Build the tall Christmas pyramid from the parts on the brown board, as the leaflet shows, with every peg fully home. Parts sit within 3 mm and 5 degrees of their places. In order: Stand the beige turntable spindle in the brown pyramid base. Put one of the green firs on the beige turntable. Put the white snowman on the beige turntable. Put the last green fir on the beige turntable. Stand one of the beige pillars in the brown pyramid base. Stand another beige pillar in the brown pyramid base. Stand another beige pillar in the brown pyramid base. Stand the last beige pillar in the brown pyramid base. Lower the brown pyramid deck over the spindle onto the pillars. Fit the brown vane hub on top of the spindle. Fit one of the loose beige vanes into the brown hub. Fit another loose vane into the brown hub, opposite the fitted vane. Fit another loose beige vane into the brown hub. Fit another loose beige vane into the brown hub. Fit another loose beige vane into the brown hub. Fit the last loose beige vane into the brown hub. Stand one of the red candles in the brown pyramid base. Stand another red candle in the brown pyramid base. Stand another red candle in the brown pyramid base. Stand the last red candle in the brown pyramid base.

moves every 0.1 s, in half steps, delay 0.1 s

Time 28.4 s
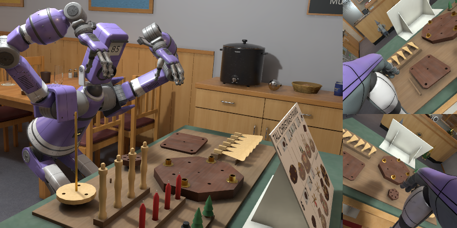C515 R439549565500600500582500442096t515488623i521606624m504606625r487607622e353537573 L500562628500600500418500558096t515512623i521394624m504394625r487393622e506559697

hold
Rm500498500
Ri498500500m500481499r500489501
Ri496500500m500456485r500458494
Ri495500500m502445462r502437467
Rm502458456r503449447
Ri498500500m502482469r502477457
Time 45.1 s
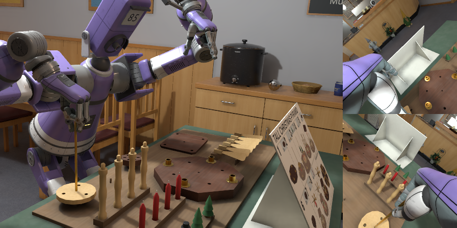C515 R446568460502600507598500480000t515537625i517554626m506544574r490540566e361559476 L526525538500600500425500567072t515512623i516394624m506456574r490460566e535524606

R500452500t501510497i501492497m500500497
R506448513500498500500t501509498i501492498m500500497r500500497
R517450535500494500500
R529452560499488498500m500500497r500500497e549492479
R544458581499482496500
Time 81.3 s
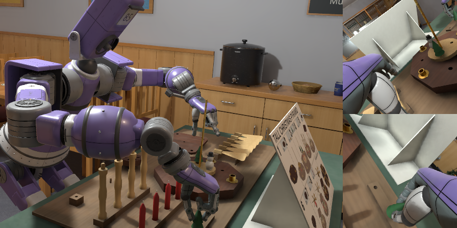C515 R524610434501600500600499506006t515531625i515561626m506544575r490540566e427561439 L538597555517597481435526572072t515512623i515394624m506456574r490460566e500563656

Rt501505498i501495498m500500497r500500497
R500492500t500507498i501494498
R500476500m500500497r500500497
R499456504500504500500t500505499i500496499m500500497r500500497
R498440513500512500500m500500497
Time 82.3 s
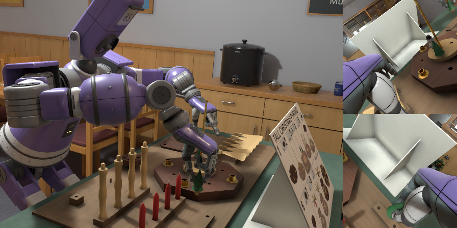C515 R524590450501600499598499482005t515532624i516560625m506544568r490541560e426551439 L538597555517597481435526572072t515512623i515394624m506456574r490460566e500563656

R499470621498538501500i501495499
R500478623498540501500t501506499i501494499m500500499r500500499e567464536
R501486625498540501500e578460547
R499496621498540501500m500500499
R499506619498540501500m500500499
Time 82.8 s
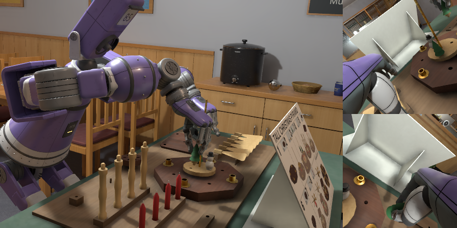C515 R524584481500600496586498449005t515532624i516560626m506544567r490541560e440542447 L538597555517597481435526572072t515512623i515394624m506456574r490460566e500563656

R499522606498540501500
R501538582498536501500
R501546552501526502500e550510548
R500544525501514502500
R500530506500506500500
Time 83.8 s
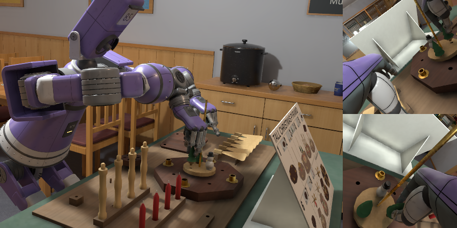C515 R524595502498600495566498425005t515532624i516560625m506544567r490541560e461543464 L538597555517597481435526572072t515512623i515394624m506456574r490460566e500563656

R500504500499500496500
R498506501496500495500
R498506501496500495500
R498508501497498497500
R500508500
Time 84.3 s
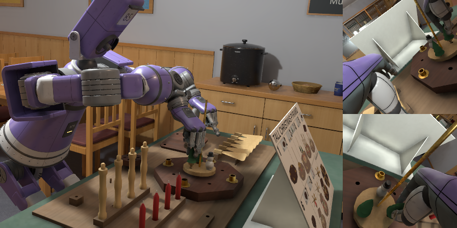C515 R523596502501600493566494425005t515532624i516560625m506544568r490541560e461543464 L538597555517597481435526572072t515512623i515394624m506456574r490460566e500563656

R500508500
R500510500
R500510500
R500510500
R500506500
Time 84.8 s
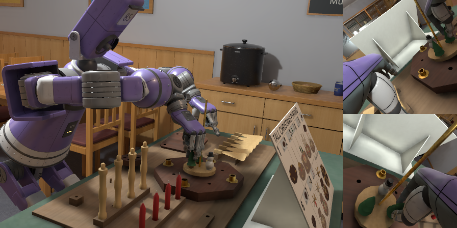C515 R523599502501600493567494426005t515532624i516560625m506544568r490541560e462545463 L538597555517597481435526572072t515512623i515394624m506456574r490460566e500563656

hold
hold
Rt500503499i501497499
Rt500501500i500499500
Rt500499500i500501500
Rt500499500
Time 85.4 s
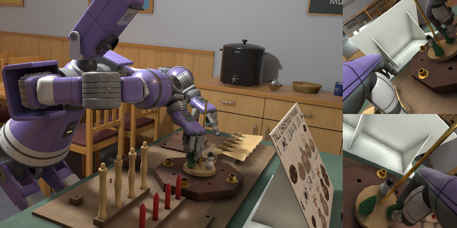C515 R523599502501600493567494426006t515532624i516560625m506544568r490541560e462545463 L538597555517597481435526572072t515512623i515394624m506456574r490460566e500563656

Rt500498500i500502500
Rt500497500i499503500
Rt500494500i499506500m500500501r500500501
Rt500494500i499508500m500500502r500499503
Ri500506500r500499504
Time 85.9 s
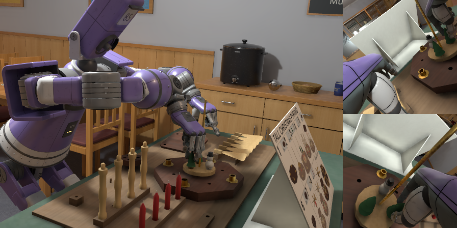C515 R523599502501600493567494426011t515528625i515564625m507544568r490541561e462545463 L538597555517597481435526572072t515512623i515394624m506456574r490460566e500563656

Rm500500502r500499504
Rm500500502
Rm500500502
Rm500500502r500500501
Rm500500502
R500498500m500500502
R500484500
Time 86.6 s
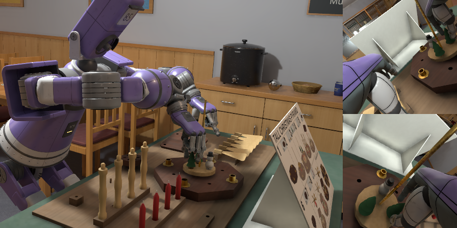C515 R523599502501600493567494426018t515524625i515570625m507544572r490540566e462545463 L538597555517597481435526572072t515512623i515394624m506456574r490460566e500563656

R498466501m500500502
R494444500
R485430494502496499500e480460492
R461426480503492501500e455456469
R438428460504490501500
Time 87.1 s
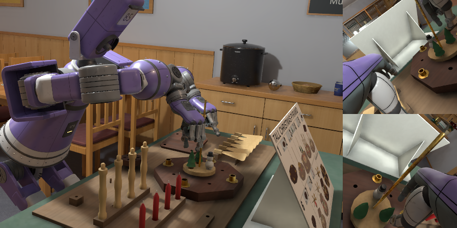C515 R522589502502600493567494426018t515524625i515570625m507544574r490540566e459540463 L538597555517597481435526572072t515512623i515394624m506456574r490460566e500563656

R418434446504488501500
R411444440505488502500
R408456436505488502500
R411468438503488503500e387504444
R420488445503488503500e396512456
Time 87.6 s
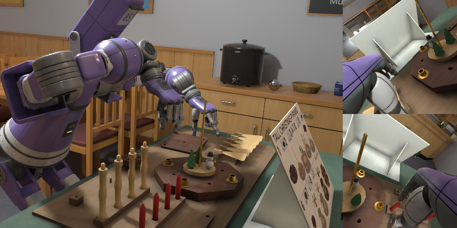C515 R502573489502600497575497434018t515524625i515570625m507544574r490540566e437535447 L538597555517597481435526572072t515512623i515394624m506456574r490460566e500563656

R437506458503490503500
R464522474503492503500
R485528488
R497520497
R500508500
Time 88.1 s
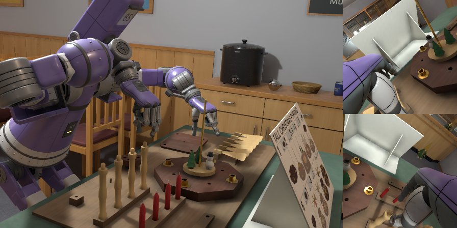C515 R489575480501600500580499440018t515524625i515570625m507544574r490540566e419540439 L538597555517597481435526572072t515512623i515394624m506456574r490460566e500563656

hold
hold
R500514500
R498526501500498500500
R498536501
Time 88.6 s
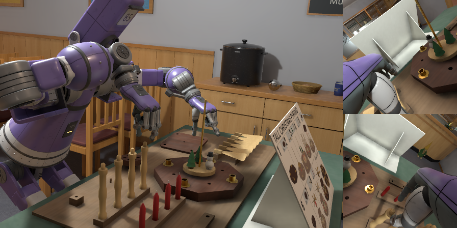C515 R489578480500600500580499440018t515524625i515570625m507544574r490540566e419541439 L538597555517597481435526572072t515512623i515394624m506456574r490460566e500563656

R500538500
R500534500
R500526500
R500514500
hold
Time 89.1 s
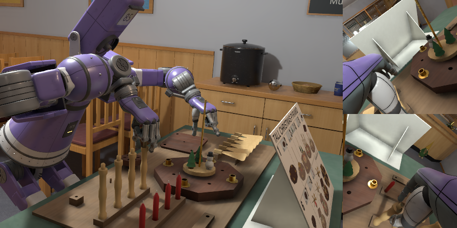C515 R488586480500600500580499440018t515524625i515570625m507544574r490540566e418545438 L538597555517597481435526572072t515512623i515394624m506456574r490460566e500563656

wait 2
Rt500506500i500495500
hold
Ri500495500
Rt500505500i500495500
Rt500504500i500495500
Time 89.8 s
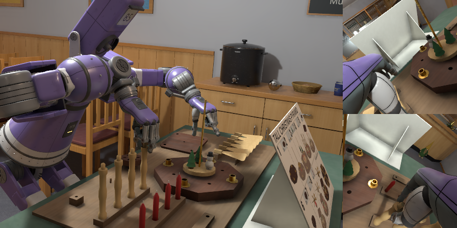C515 R488586480500600500580499440011t515529625i515566625m507544574r490540566e418545438 L538597555517597481435526572072t515512623i515394624m506456574r490460566e500563656

Rt500505500i500495500
Rt500503499i500497499
Rt501507498i501493498m500500497r500500497
R500492500
R500476500t501509498i501491498m500500497r500500497
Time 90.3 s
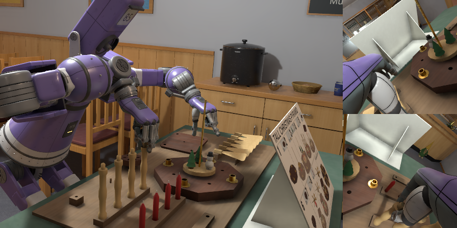C515 R488586480500600500580499440007t515531625i515563626m507544574r490540566e418545438 L538597555517597481435526572072t515512623i515394624m506456574r490460566e500563656

R504462499m500500497r500500497e499480503
R509458497m500500497e505476507
R529460492503498501500m500500497r500500497e511478507
R559464486503494501500
R587464483502492499500m500500497r500501497
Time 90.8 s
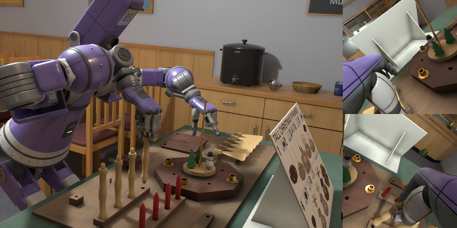C515 R491577479500600500581500441007t515531625i515562626m507544569r490540561e419541439 L538597555517597481435526572072t515512623i515394624m506456574r490460566e500563656

R609466486502488499500
R621468494502486499500
R627472505502488499500m500500498r500501499e584484541
R625474520501494497500e590480553
R618476535e592478565
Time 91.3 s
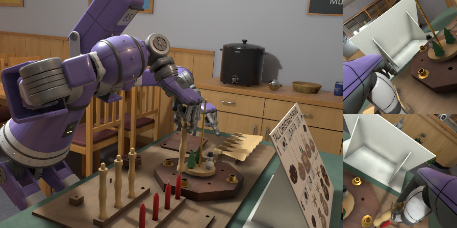C515 R518569477499600503586503449007t515531625i515562626m507544566r490541558e437538446 L538597555517597481435526572072t515512623i515394624m506456574r490460566e500563656

R608482556499506498500
R599488578497516499500
R578500596497524497500
R555510610495530498500
R534526605495530498500e561498597
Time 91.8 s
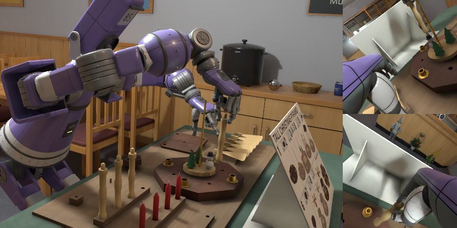C515 R545565493499600502581502442007t515531625i515562626m507544565r490542557e461533468 L539597555517597481435526572072t515512623i515394624m506456574r490460566e500563656

R515544588497524499500e542506572
R505550558499518498500e525514542
R500546525e513518514
R498532507
hold
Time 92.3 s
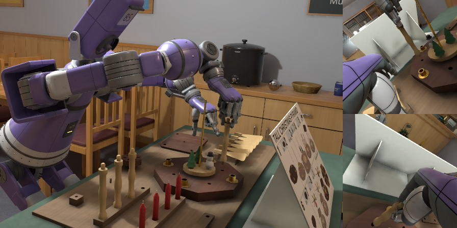C515 R549575512500600500569500427007t515531625i515562626m507544565r490542557e472535484 L538597555517597481435526572072t515512623i515394624m506456574r490460566e500563656

R500502500500500500500
hold
hold
R500502500
R500504500
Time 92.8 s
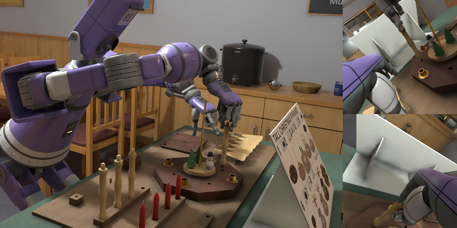C515 R549577512500600500569500427007t515531625i515562626m507544565r490542557e472536484 L538597555517597481435526572072t515512623i515394624m506456574r490460566e500563656

R500508500497500499500
R501508502
R499508503497500499500
R498510501
R500510500
